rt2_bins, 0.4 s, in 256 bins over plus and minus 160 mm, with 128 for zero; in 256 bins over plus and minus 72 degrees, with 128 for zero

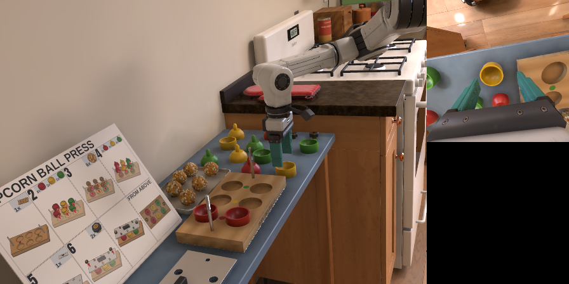R 665 -88 68, 1 0 -100, 11 99 0, 81. Base. Camera 388 1077 598, 36 -86 -36, -93 -33 -14

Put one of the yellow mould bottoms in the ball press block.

0 126 119 119 128 128 127 36 128 128 128
